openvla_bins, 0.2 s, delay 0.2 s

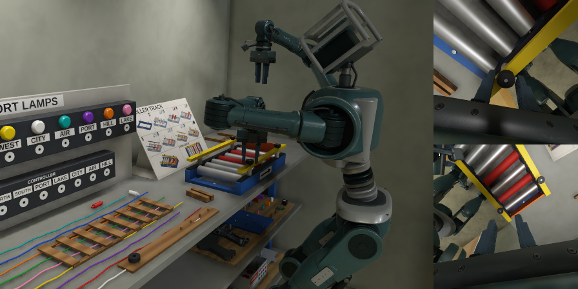R 185 -266 1579, -3 96 27, -56 -24 79, 32. L 125 58 1427, -4 96 26, 100 4 -1, 36. Base. Camera 1365, 4 -96 -27

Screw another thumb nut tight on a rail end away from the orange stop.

128 128 128 128 128 128 75 128 128 128 129 104 121 36 128 128 128
